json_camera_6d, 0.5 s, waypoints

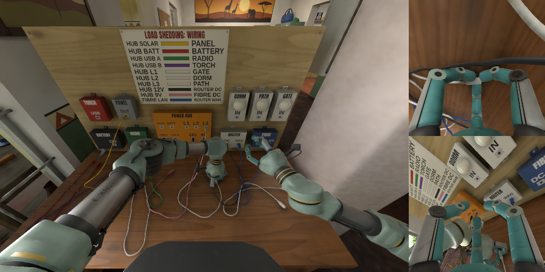R 202 30 554, -31 -57 77, 16 76 63, 32, tips 0 -24 147, 21 12 147, -21 12 147. L 52 235 712, 0 81 59, -71 -41 57, 11, tips 0 14 132, 11 -5 131, -13 -8 132. Base. Head 0 36. Camera 608, 0 -81 -59
{"right": {"position": [0.202, 0.030, 0.554], "rotation": [0.938, -0.317, 0.143, 0.162, 0.761, 0.628], "gripper": 0.032, "thumb": [0.000, -0.024, 0.147], "index": [0.021, 0.012, 0.147], "middle": [-0.021, 0.012, 0.147]}, "left": {"position": [0.052, 0.235, 0.712], "rotation": [-0.703, 0.421, -0.573, -0.711, -0.414, 0.568], "gripper": 0.011, "thumb": [0.000, 0.014, 0.132], "index": [0.011, -0.005, 0.131], "middle": [-0.013, -0.008, 0.132]}, "base": [0.000, 0.000, 0.000], "head": [0.001, 0.628]}

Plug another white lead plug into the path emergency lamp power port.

{"right": {"position": [0.202, 0.030, 0.554], "rotation": [0.937, -0.317, 0.145, 0.163, 0.765, 0.623], "gripper": 0.031, "thumb": [0.000, -0.024, 0.147], "index": [0.021, 0.012, 0.147], "middle": [-0.021, 0.012, 0.147]}, "left": {"position": [0.052, 0.231, 0.709], "rotation": [-0.715, 0.414, -0.564, -0.699, -0.421, 0.577], "gripper": 0.000, "thumb": [0.000, 0.008, 0.129], "index": [0.003, -0.002, 0.126], "middle": [-0.004, -0.001, 0.127]}, "base": [0.000, 0.000, 0.000], "head": [0.002, 0.628]}
